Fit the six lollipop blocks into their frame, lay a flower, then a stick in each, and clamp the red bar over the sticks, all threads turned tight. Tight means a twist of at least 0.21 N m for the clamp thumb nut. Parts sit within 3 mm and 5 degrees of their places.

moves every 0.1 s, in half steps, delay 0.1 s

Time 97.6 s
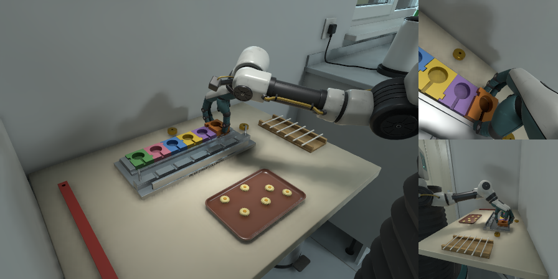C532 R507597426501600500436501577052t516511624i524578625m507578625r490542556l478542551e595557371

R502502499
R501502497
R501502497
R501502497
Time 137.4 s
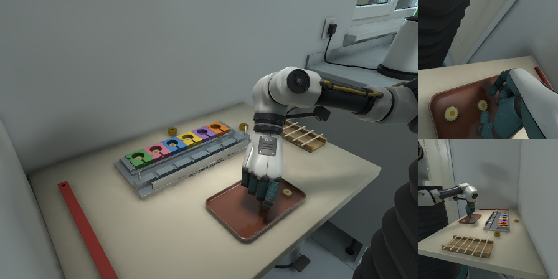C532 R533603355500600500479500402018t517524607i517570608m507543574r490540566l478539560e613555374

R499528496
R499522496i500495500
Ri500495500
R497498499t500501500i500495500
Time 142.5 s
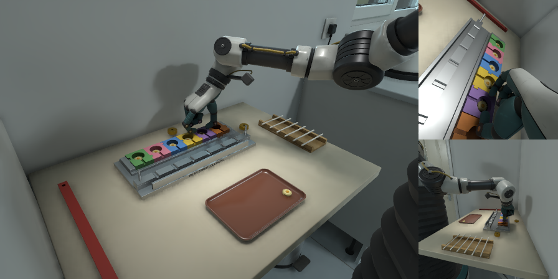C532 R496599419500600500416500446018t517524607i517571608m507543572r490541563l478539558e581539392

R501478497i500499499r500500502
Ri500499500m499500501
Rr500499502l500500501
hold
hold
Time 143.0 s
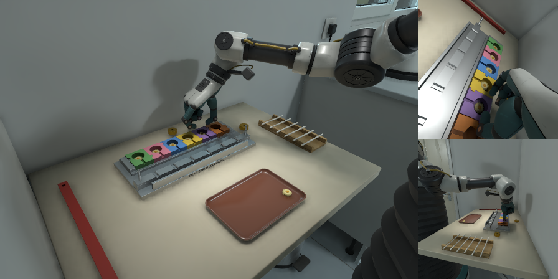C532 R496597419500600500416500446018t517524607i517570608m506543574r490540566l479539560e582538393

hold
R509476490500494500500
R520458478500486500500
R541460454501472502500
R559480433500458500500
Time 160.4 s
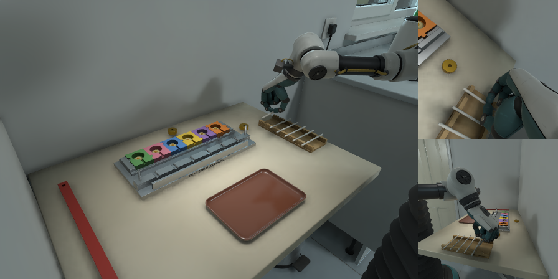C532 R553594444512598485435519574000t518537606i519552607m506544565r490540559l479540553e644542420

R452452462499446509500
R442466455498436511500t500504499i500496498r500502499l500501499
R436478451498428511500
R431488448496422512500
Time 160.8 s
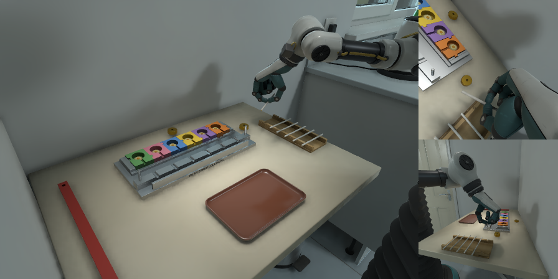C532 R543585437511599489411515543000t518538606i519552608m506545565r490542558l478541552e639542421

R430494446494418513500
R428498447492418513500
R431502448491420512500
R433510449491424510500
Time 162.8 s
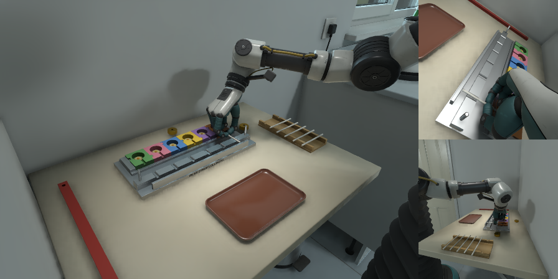C532 R515603415510599488425500434000t518538606i519552608m506545565r490542557l478541552e595543402

hold
R501500497t500502499i500498498
Rt500499500i500499500
Rt500498500i500502500
Rt500496500i499505500
R501494497t500492501i499511500m500500502r500500502l500500502
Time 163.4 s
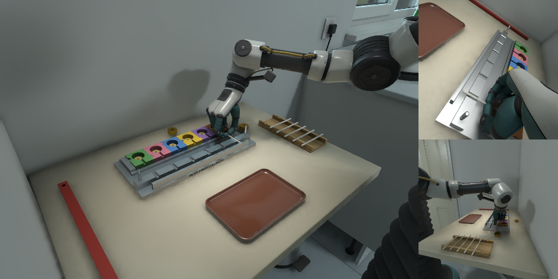C532 R515603415510599488425500434000t518536606i519553608m506545565r490542557l478541552e595543402

R501484497t500492501i499509500m500501504r500500503l501498503
R502470499t500498500m500499507r500500504l500499503
R504462499m500499506r500500504
R503470497m500499505r500500502l501498503
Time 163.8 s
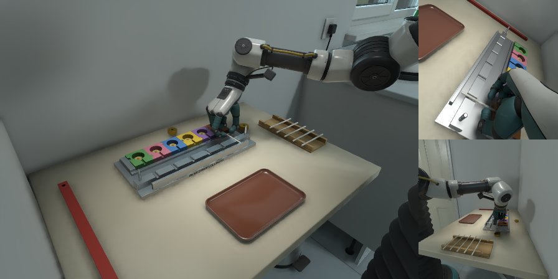C532 R515600415510599488424500434008t518530607i518563608m506544570r490542561l478540555e597543403

Rr500500502l501498503
Rr500500502
hold
R502492499r500499501l500501501
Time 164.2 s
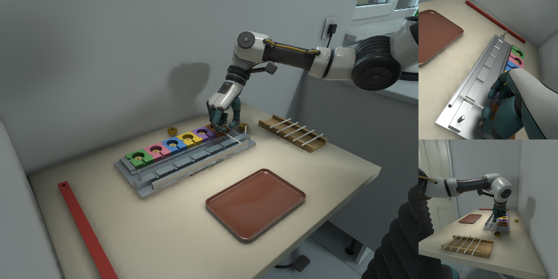C532 R515597415510599488424500434007t518531606i518563608m506544574r490542564l479538558e597543404

R504470499r500499501
R507448502502506499500l500501501
R520440510504520499500r500499501
R538446518506536498500
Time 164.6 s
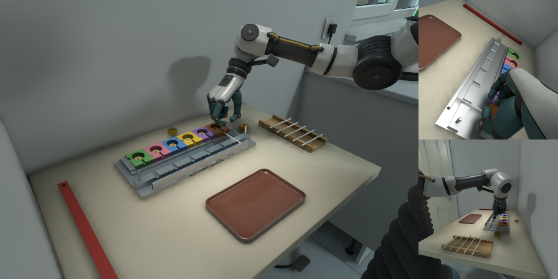C532 R516589416510599488421501439007t518531606i518563608m506544574r490541565l479539559e601544407

R556460527508552497500
R568474531509564497500
R574488535509574495500
R575494537508578493500
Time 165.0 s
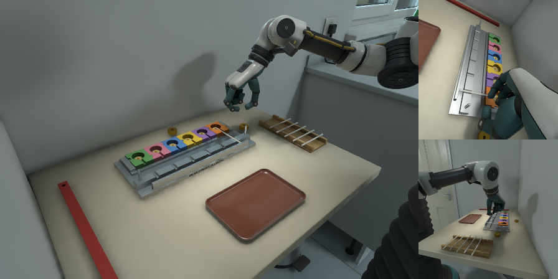C532 R529584423508599491403506478007t518531606i518563608m506544574r490540566l479539559e625546416

R575496537507578491500
R575498537507578489500
R573502538504576488500
R571506539502574489500
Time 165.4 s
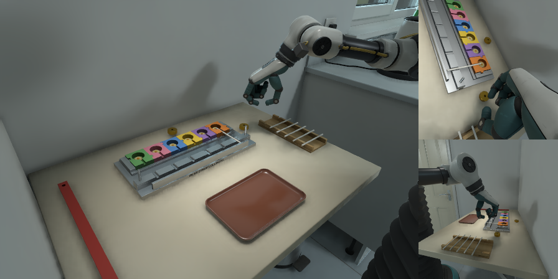C532 R544584431510599491406512532007t518531606i518563608m506544574r490540566l479539559e643540423

R568514537502572489500
R561524534500564489500
R550542527499554490500
R537556521499542492500
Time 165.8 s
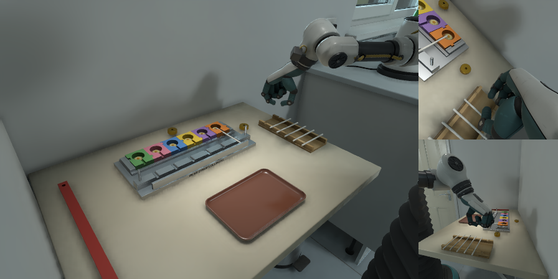C532 R557589438511598486431518570007t518531606i518563608m506544574r490540566l479539559e650537424

R520564510500524494500
R507558502
R501536497
hold
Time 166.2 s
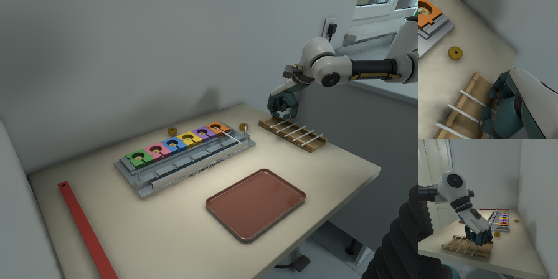C532 R560601440513598484439520577007t518531606i518563608m506544574r490540566l479539559e650545416

hold
hold
R497512499t500505500i501495500
R496524499
R497520499i500495500
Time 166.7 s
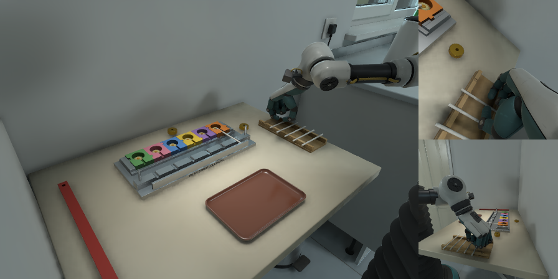C532 R560604440513598485439520577002t518535606i519560608m506544574r490540566l479539559e649547414

Ri500495500
Ri500495500
R499498498t500496500i501495500
Rt500497500
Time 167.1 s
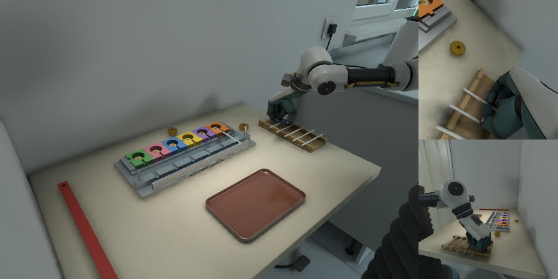C532 R560605440513598485439520577000t518536606i519554608m506544574r490540566l479539559e649548413

Rt500502499i500498499m500500499r500500499
Rt500505498i500498498m500500497r500500497l501500497
Rt500504500i500498500m500500501r500500501l501500500
Rt500499501i500500501l500500501
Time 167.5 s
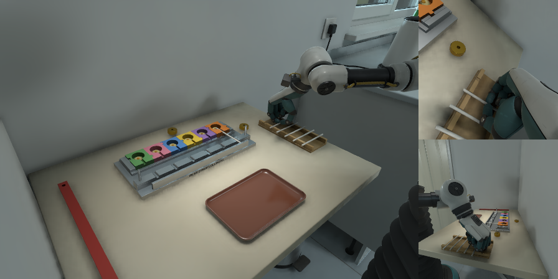C532 R560605440512598485439520577000t518537605i519552607m507544572r490540564l479539558e649548413

R499496498t500501500i500498499m500500501r500500501l500500501
R499494498t500502499i500497498m500500497r500500497l500500497
R499488498t501504498i501496498l501500497
R499466498m500500497r500500497
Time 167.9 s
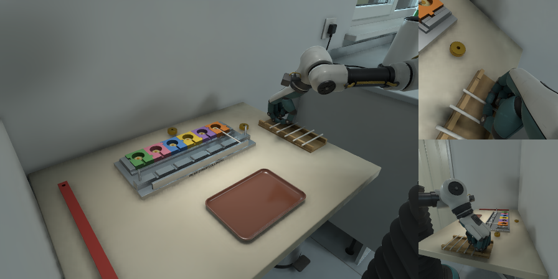C532 R560604440512598485439520577000t518537606i519552608m507543571r490540563l479539557e649548413

R499444498501498502500m500500497r500500497l500500498
R488430491501490502500t500503499m500500497l500500498
R478428485501480502500m500500497r500500497l500500498
R459440474499468504500m500500497l500501498
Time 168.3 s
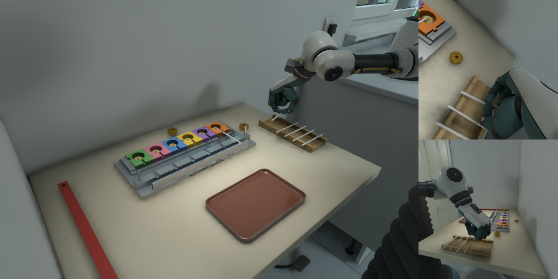C532 R558592439512598486434518572000t518537606i520551608m507544568r490540560l479539554e650540421

R446452466500456506500
R432466458499446509500m500501498r500501499l500501499
R426478454500440511500
R419486450498436511500
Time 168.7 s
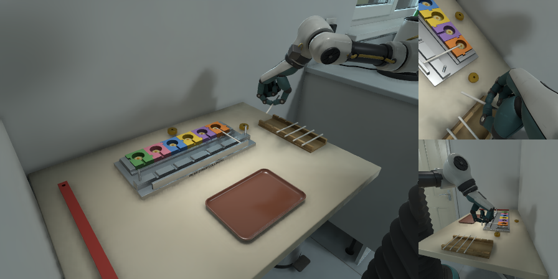C532 R545585431511599490411514544000t518537606i520551608m507544565r490541559l478541553e642544419

R418492448495432510500m500500499r499501499l500501499
R414496448495428510500
R414498448495428510500
R416500449493430509500
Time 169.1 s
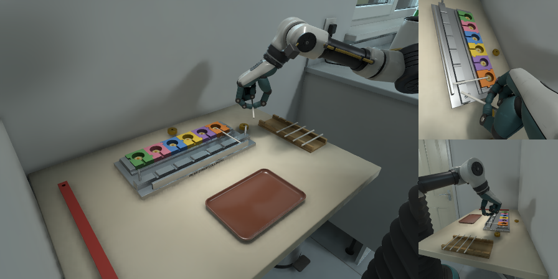C532 R528584421509599491400509496000t518537606i520551608m507544564r490542558l478542552e624550411

R417502451493430509500
R422510453492434507500
R428520458492440507500
R441536464493450505500
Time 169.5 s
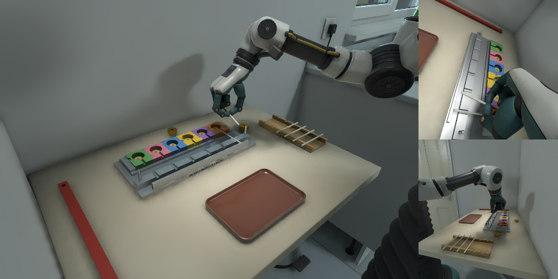C532 R511587412509599489413502451000t518537606i520551608m507544564r490542558l478542552e600546402

R456550471495462504500
R476558481498476501500
R492558490
R504538499
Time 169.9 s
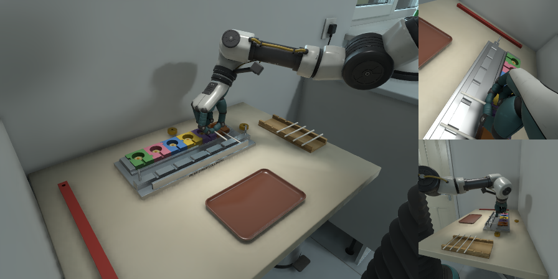C532 R504598408511599488424500435000t518537606i520551608m507544564r490542558l478542552e586540396

R504514499501500502500
hold
R502496499
hold
R503498497500504500500
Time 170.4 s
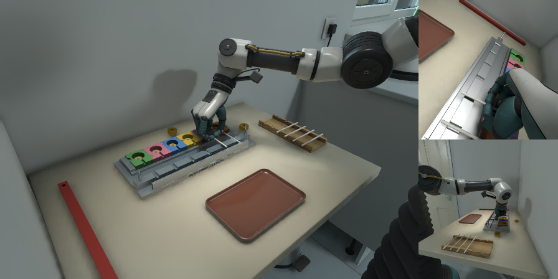C532 R504601408510599488424500435000t518537606i520551608m507544564r490542558l478542552e586540396

R505502496500506500500
R505506496
R503506497
hold
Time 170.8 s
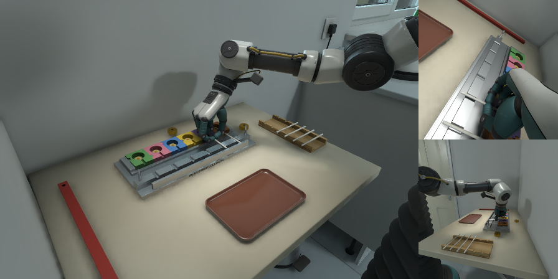C532 R505602408510599487422500437000t518537606i520551608m507544564r490542558l478542552e587541396

hold
hold
hold
hold
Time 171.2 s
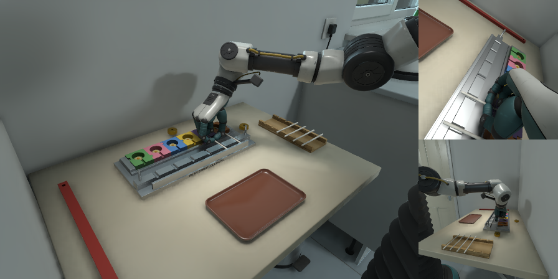C532 R505602407510599487422500437000t518537606i520551608m507544564r490542558l478542552e587541396

R504496499
R506496498
hold
hold
